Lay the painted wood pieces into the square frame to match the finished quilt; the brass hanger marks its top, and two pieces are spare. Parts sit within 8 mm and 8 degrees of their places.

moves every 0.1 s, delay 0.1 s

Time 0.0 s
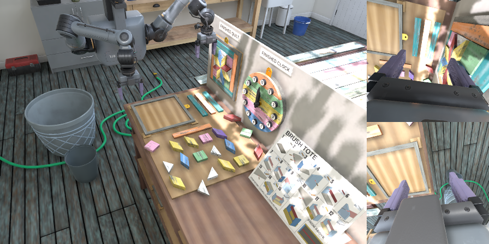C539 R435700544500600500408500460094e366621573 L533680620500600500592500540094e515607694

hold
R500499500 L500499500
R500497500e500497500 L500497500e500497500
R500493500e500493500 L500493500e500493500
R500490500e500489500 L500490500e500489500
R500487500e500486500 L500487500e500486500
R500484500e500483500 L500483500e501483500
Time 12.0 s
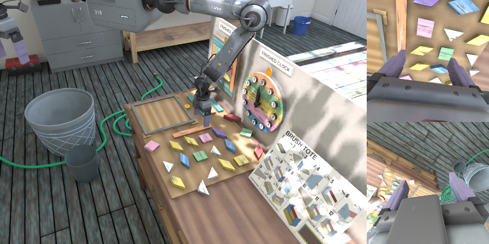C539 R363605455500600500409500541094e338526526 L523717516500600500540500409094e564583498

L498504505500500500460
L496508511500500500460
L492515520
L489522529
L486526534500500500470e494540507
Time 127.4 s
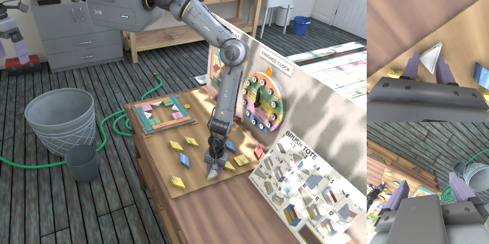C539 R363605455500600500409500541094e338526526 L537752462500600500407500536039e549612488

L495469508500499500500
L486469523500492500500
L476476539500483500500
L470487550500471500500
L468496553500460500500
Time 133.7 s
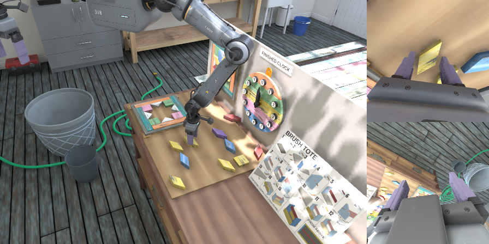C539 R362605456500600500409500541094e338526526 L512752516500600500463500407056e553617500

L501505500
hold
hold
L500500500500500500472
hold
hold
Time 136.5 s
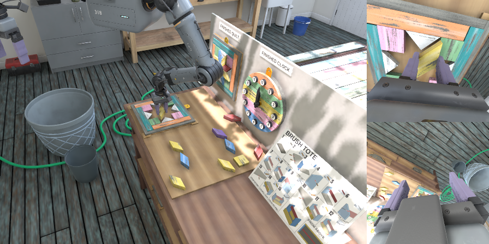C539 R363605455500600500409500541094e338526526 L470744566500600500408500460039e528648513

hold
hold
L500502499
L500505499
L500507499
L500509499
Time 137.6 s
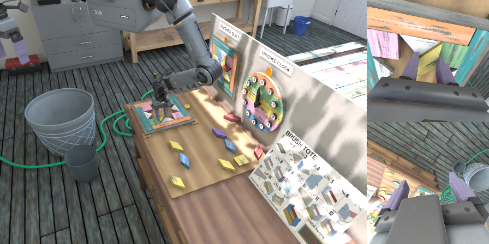C539 R363605456500600500409500541094e338526526 L470751565500600500408500461043e528649515

hold
hold
hold
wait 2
L500492500500500500510
L503483500500499500500
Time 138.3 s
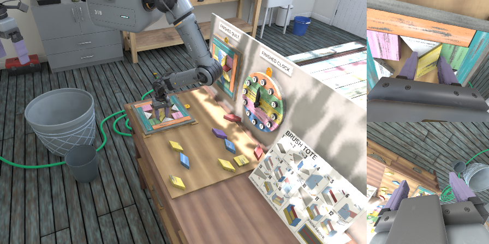C539 R363605455500600500409500541094e338526526 L470750565500600500408500461046e528648514

L518478500499498500500
L535477501498495499500
L554485500494484496500
L566496500490474494500e518491516
L572502501489469491500e524489528
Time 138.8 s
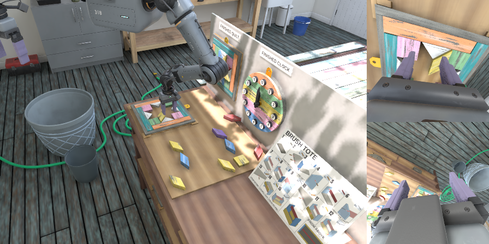C539 R363605455500600500409500541094e338526526 L488741565504600494416500445056e536643513

L575502502489466489500
L575503501490466488500
L575503503492466487500
L574502504494466486500
L573502505496467486500
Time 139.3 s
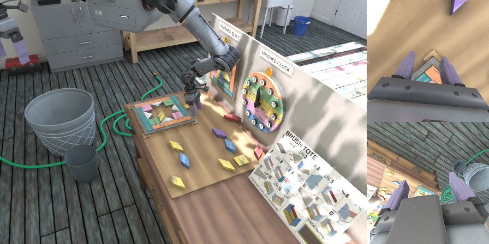C539 R363605455500600500409500541094e338526526 L529742566533594488466500406056e551631524

L568502504498470487500
L562501504500474489500
L552500504501483492500
L541500503501492496500
L526501502
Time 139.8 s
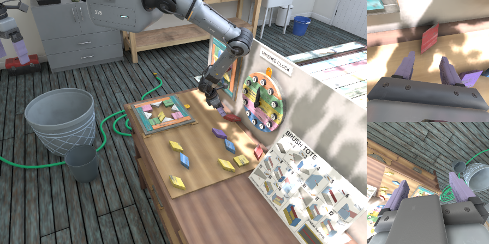C539 R363605455500600500409500541094e338526526 L563743568553585505510500401056e560618526

L516501501500499500500
L507501501
hold
hold
hold
hold
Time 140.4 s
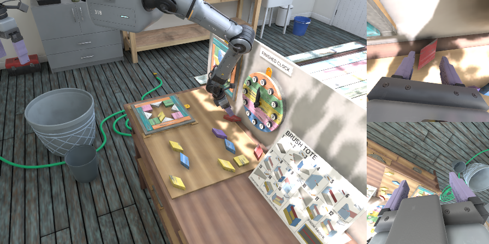C539 R363605455500600500409500541094e338526526 L569743568553585506512500401056e561617526

L503506500
L507513501501500500500
L510516501
L511517501
L508513501
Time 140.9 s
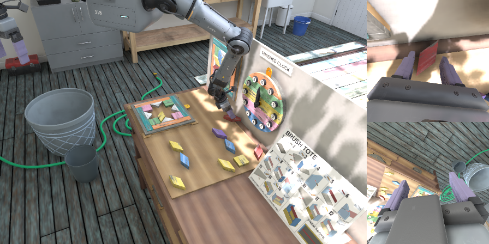C539 R363605455500600500409500541094e338526526 L573750569553585507512501401056e559621529

L505508501
L503504500
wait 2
L500500500500500500472
hold
L500501500
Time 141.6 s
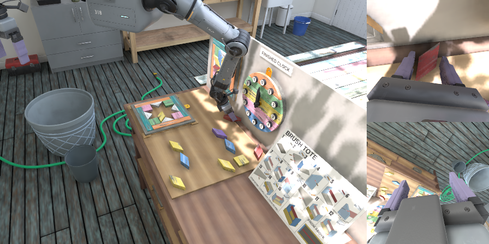C539 R363605455500600500409500541094e338526526 L575752569553585507512501401056e558623530

hold
hold
hold
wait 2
L498498502
L495496504
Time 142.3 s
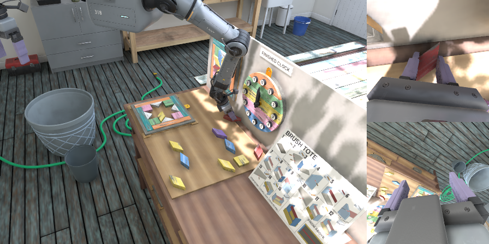C539 R363605455500600500409500541094e338526526 L574752569553585507512501401039e558623530

L495496503
L494497501
L490494497
L483489493
L469481486
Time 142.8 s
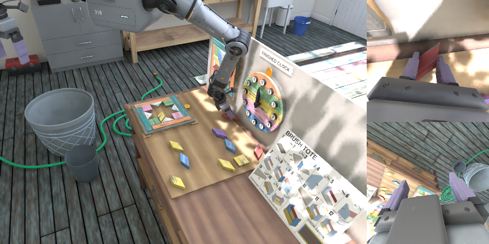C539 R363605456500600500409500541094e338526526 L570749569553585507512501401039e559621529

L456476483
L443479487500502500500e498501489
L434485496499504500500e490516495
L428492503499509500500e477534496
L428496508500514499500e463547488
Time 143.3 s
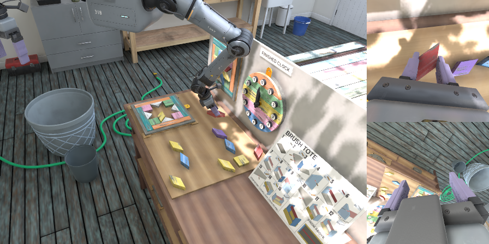C539 R363605455500600500409500541094e338526526 L541739564553585504507500400039e555626524

L428498508500517500500e451552483
L430499506500517500500e447548488
L434498509500517499500e448540497
L437498508500516500500e451533504
L443499507500513500500
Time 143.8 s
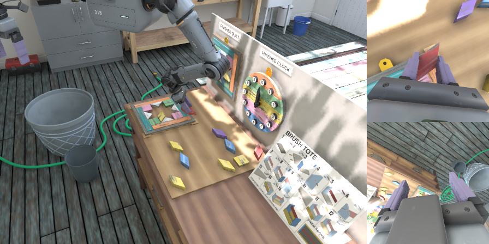C539 R363605455500600500409500541094e338526526 L503737568552585487476500403039e528650520

L452500506500509500500
L463504505500505500500
L473508503500503500500
L484509503
L493509502
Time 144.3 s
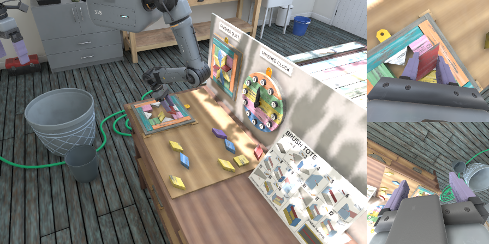C539 R363605456500600500409500541094e338526526 L481740571550585480463500407039e514657526

L498506500
L500502500
hold
hold
L500503500
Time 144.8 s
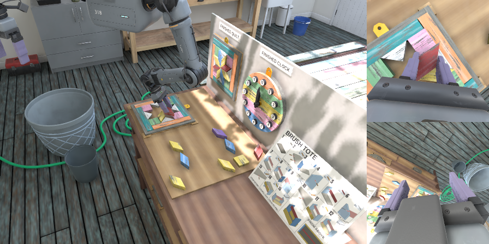C539 R363605455500600500409500541094e338526526 L480742571550585480464500407039e513657527

L500505500
L499505500
L500504500
L499505500
L499506500
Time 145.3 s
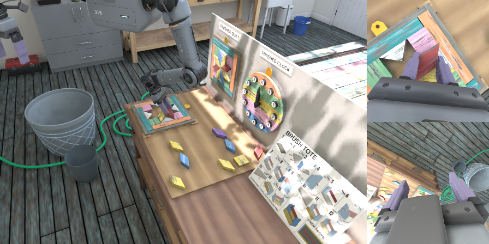C539 R363605455500600500409500541094e338526526 L480744571550585480464500407039e513657528

L499507500
L501508499
L502509499
L502509498501500500510
L501505499501500500507
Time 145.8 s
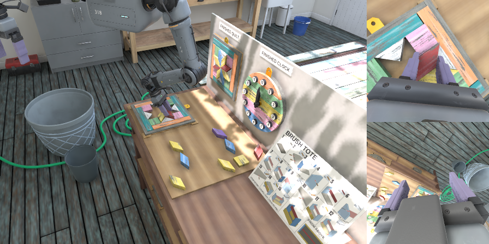C539 R363605455500600500409500541094e338526526 L480748571550585481464500407039e512658530

L501502499
hold
hold
hold
hold
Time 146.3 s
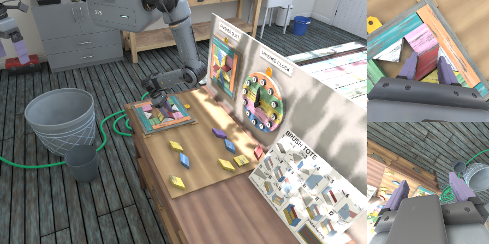C539 R363605455500600500409500541094e338526526 L481749571550585481464501407046e512658530

hold
L498492501500500500510
L497483499
L504477488500500501500
L515476474500500503500
L529486460501500505500
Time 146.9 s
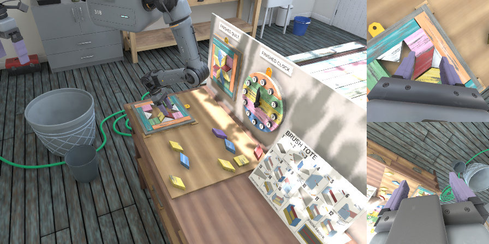C539 R363605456500600500409500541094e338526526 L484740563547587482464500407056e518655522

L539498451503500507500
L544502447504500509500
L543502447504500510500
L542503447504500510500
L542503448504500510500
